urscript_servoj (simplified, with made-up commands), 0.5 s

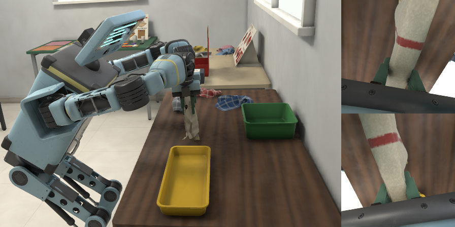R joints 142 19 -90 85 101 -94 -26, 560 -62 131, 7 1 -100, 100 5 7, 25. L joints 141 20 -88 87 100 -96 -20, 556 67 132, 8 0 -100, -100 -4 -8, 33. Torso joints 272. Base. Camera 674 -1431 645, -13 93 -35, 99 11 -6
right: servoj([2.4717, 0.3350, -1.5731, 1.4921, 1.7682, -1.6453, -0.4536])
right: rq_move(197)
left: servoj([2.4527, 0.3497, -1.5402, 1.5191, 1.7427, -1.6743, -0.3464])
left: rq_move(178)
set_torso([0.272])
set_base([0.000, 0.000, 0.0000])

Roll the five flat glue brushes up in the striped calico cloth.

right: servoj([2.4793, 0.3975, -1.5493, 1.7085, 1.7898, -1.6394, -0.2985])
right: rq_move(212)
left: servoj([2.4679, 0.4074, -1.5286, 1.7283, 1.7832, -1.6656, -0.1914])
left: rq_move(195)
set_torso([0.273])
